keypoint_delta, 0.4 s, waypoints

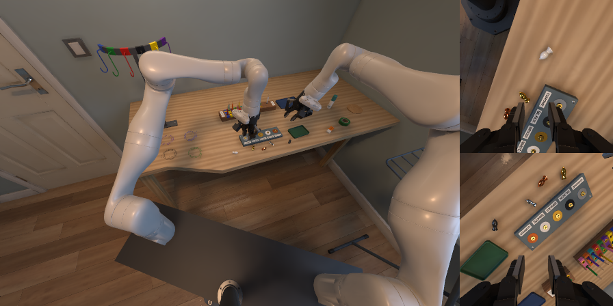R 301 528 617, -26 94 20, -89 -32 33, 30. L 89 593 551, 0 100 -1, -66 0 75, 30. Camera 717, 0 81 59, 100 0 0

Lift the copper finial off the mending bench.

R502500503500499501500499501 L581547490509499509493500498
